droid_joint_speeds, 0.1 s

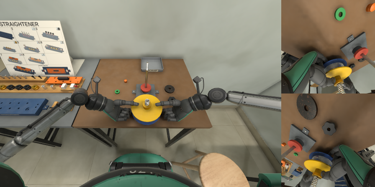R joints 101 75 -122 128 121 -33 111, 351 -78 873, 0 100 -7, -1 -7 -100, 35, tips 15 12 124, 15 81 125, 7 44 75, -10 40 66, -21 39 59. L joints 14 49 -28 129 80 -66 134, 353 24 872, 1 -100 -8, 1 -8 100, 35, tips 15 -12 125, 15 -81 126, 6 -44 74, -10 -40 66, -22 -39 60. Torso joints 227. Base. Head 0 45. Camera 142 0 1268, 60 0 -80, 0 -100 0

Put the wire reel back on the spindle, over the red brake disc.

[0.01, 0.01, 0.00, 0.02, -0.02, 0.00, 0.02, 0.69, 0.000, 0.041, 0.000, 0.000, -0.040, 0.000, 0.000, 0.000, 0.000, 0.000, 0.000, 0.000, 0.000, 0.000, 0.000, 0.00, 0.00, 0.00, 0.00, 0.00, 0.00, 0.00, 0.70, 0.008, -0.052, 0.004, 0.000, 0.041, 0.000, 0.000, 0.000, 0.000, 0.000, 0.000, 0.000, 0.000, 0.000, 0.000, 0.000, 0.000, 0.000, 0.00, 0.00, 0.00]
